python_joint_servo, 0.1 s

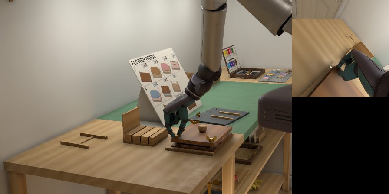R joints -19 52 -26 112 -68 -41 44, 518 62 54, -1 0 -100, 78 62 -1, 0, tips 7 37 123, 18 56 125, 6 44 64, -9 41 57, -21 40 52. Torso joints 794. Base. Camera -477 1111 505, 72 -66 -22, -68 -73 -4
arm.servo_j([-0.324, 0.909, -0.447, 1.957, -1.179, -0.721, 0.764])
arm.gripper.move(0.000)
arm.move_thumb(0.007, 0.037, 0.123)
arm.move_index(0.018, 0.056, 0.125)
arm.move_middle(0.006, 0.044, 0.064)
arm.move_ring(-0.009, 0.041, 0.057)
arm.move_little(-0.021, 0.040, 0.052)
torso.move(0.794)
base.move(0.000, 0.000, 0.000)

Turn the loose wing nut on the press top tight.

arm.servo_j([-0.329, 0.907, -0.449, 1.960, -1.170, -0.716, 0.756])
arm.move_thumb(0.022, 0.048, 0.121)
arm.move_index(0.018, 0.049, 0.122)
arm.move_middle(0.006, 0.045, 0.063)
arm.move_ring(-0.010, 0.042, 0.056)
arm.move_little(-0.021, 0.041, 0.052)
